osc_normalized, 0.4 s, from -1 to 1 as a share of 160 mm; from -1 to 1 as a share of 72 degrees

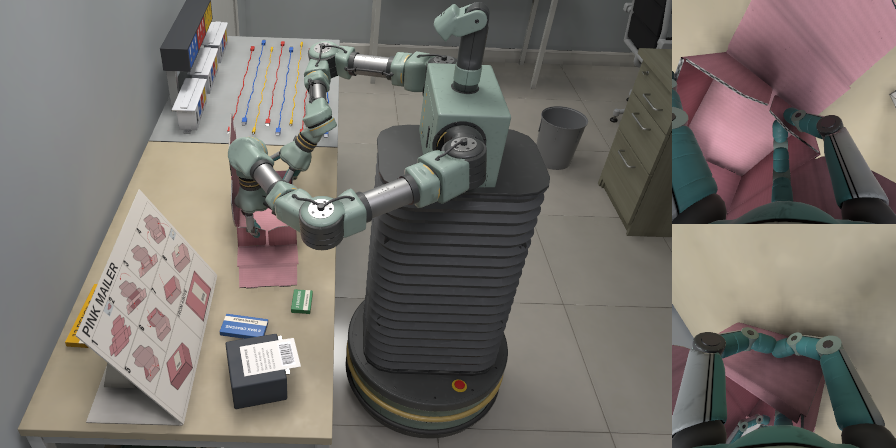R 508 -60 27, 52 11 -85, -77 48 -41, 18, tips 0 -18 130, 0 -6 129, -24 12 133. L 534 179 54, -4 -1 -100, 22 98 -2, 68, tips 0 8 147, 96 -56 128, -2 -6 139. Base. Camera 339 1412 1105, 0 -77 -64, -100 -2 3

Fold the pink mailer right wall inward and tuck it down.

[0.000, 0.000, 0.000, 0.000, 0.000, 0.000, 0.93, 0.000, 0.002, -0.006, -0.004, -0.002, -0.006, 0.004, -0.004, -0.002, 0.000, 0.000, 0.000, 0.000, 0.000, 0.000, -0.14, 0.000, 0.146, 0.034, 0.072, -0.039, -0.070, -0.082, -0.084, 0.029, 0.000, 0.000, 0.000]
